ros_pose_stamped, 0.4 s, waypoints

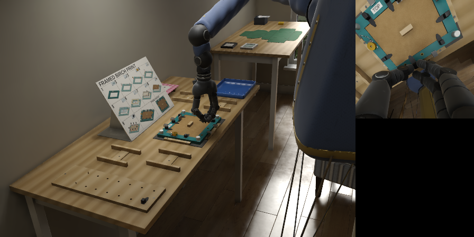R 522 -377 89, -1 1 -100, -76 -65 0, 0, tips 0 -13 176, 15 14 178, -15 5 176. Base. Camera 228 1042 773, 26 -87 -43, -96 -26 -6
pose: {position: {x: 0.5216, y: -0.3774, z: 0.0888}, orientation: {x: -0.909, y: 0.416, z: 0.008, w: 0.003}}
gripper: {position: 0.0000}
thumb: {thumb_x: 0.0000, thumb_y: -0.0127, thumb_z: 0.1762}
index: {index_x: 0.0152, index_y: 0.0136, index_z: 0.1784}
middle: {middle_x: -0.0152, middle_y: 0.0046, middle_z: 0.1764}
base: {forward: 0.0000, left: 0.0000, turn_left: 0.000}

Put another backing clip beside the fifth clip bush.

pose: {position: {x: 0.5161, y: -0.4065, z: 0.0560}, orientation: {x: -0.930, y: 0.368, z: 0.003, w: 0.002}}
thumb: {thumb_x: 0.0000, thumb_y: -0.0081, thumb_z: 0.1745}
index: {index_x: 0.0152, index_y: 0.0066, index_z: 0.1761}
middle: {middle_x: -0.0152, middle_y: 0.0045, middle_z: 0.1765}
base: {forward: 0.0000, left: 0.0001, turn_left: 0.001}
